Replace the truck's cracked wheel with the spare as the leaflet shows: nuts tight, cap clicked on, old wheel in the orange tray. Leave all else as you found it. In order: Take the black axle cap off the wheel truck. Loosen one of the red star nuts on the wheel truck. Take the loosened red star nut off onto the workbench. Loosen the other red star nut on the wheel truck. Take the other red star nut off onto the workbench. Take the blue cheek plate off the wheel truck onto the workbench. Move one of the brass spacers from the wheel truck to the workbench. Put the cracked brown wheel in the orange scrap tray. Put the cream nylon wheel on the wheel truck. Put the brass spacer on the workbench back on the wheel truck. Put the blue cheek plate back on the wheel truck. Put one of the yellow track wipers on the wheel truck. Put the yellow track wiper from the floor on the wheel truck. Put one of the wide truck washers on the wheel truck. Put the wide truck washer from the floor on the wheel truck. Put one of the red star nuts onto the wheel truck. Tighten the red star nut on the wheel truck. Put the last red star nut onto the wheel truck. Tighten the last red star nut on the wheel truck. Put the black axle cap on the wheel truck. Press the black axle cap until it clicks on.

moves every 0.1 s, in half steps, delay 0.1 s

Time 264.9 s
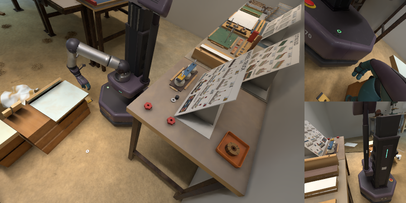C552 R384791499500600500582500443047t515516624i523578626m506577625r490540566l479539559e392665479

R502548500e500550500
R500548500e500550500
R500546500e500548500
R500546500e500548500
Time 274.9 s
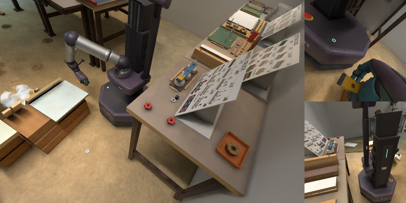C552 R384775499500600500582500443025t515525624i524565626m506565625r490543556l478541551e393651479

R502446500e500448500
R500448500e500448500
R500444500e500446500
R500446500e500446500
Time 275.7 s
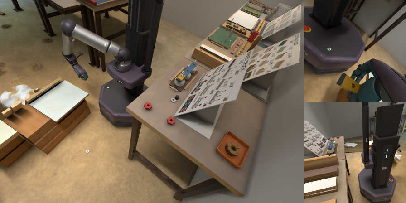C552 R384757499500600500582500443025t515525624i524565626m506565625r490543556l478541551e393633479

R500448500e500450500
R500450500e500450500
R502450500e500450500
R502448500e500448500
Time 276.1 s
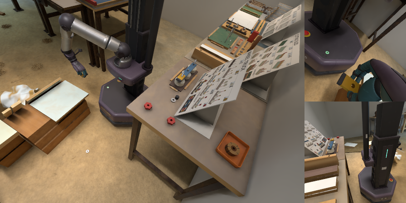C552 R384748499500600500582500443025t515525624i524565626m506565625r490543556l478541551e393624479

R502446500e500446500
R502444500e500444500
R502444500e500446500
R500446500e500448498
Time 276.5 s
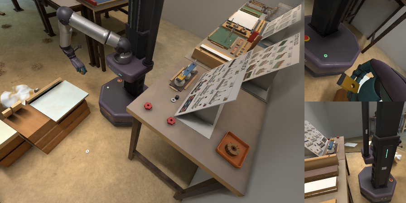C552 R384739499500600500582500443025t515525624i524565626m506565625r490543556l478541551e393615479

R500446500e500448498
R500446500e500448500
R502448500e500448500
R502450500e500450500
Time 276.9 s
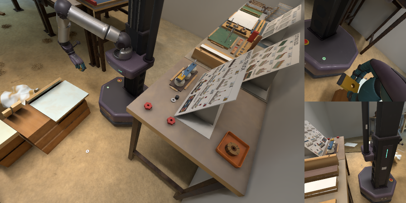C552 R384730499500600500582500443025t515525624i524565626m506565625r490543556l478541551e393606479

R502450500e500450500
R502448500e500448500
R502444500t501520495i498489497m500490496l500501500e500446500
R502446500e500446500
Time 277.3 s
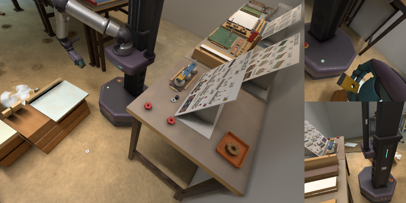C552 R384722499500600500582500443025t515525624i524565626m506565625r490543556l478541551e393598479

R502452500e498452502
R500460500e496458501
R500466500e496466501
R502474500e498474502
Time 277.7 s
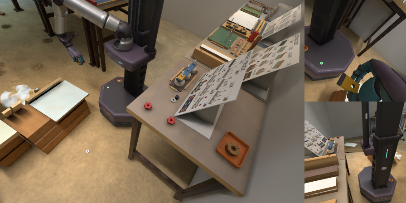C552 R384714499500600500582500443025t515525625i523565626m506565625r490543556l478542551e392589479

R502484500
hold
hold
R502496500
R502494500
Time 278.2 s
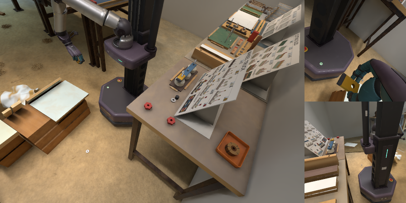C552 R384712499500600500582500443025t515525625i523565626m506565625r490543556l478542551e392586479

R502490500e500490500
R502482500e500482500
R502474500e500474500
R502466500e500468500
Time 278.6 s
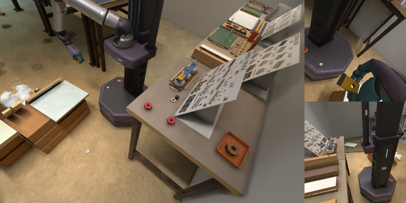C552 R384710499500600500582500443025t515525625i523565626m506565625r490543556l478542551e392585479

R502458500e500460500
R502450500e500452500
R502444500e500446498
R502436500e502440498
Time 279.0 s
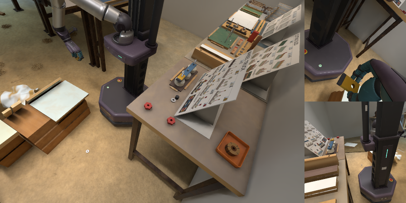C552 R384703499500600500582500443025t515525625i523565626m506565625r490543556l478542551e392578479

R502432500e505436497
R502438500e502440498
R502442500e502444500
R500448500e500448500
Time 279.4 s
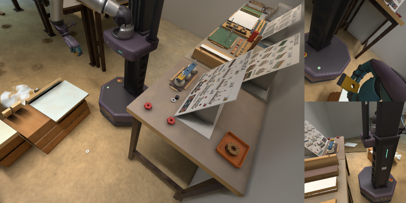C552 R384692499500600500582500443025t515525625i523565626m506565625r490543556l478542551e393568479

R500444500e500446500
R502444500e500446500
R502446500e500446500
R502446500e500448500
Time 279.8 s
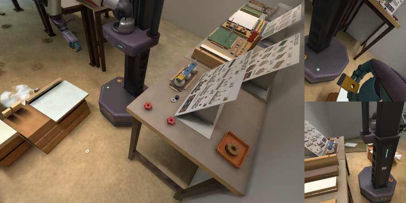C552 R384683499500600500582500443025t515525625i523565626m506565625r490543556l478542551e393559479

R502448500e500448500
R502444500e500446500
R502446500e500446500
R502444500e500444500
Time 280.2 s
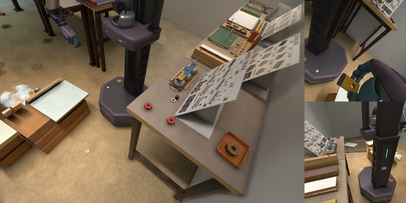C552 R384674499500600500582500443025t515525625i523565626m506565625r490543556l478542551e393550479

R502446500e500446500
R502446500e500446500
R502444500e500446498
R502444500e500446500
